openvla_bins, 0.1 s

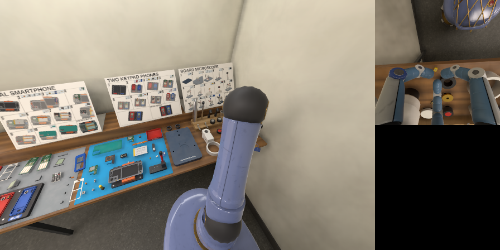R 309 142 736, 1 73 68, -97 -17 19, 16, tips 0 -16 133, 14 8 133, -14 8 132. Base. Camera 648, 0 -72 -69

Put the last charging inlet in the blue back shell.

128 132 133 128 128 128 30 128 128 128 128 128 128 128 128 128 128 128 128
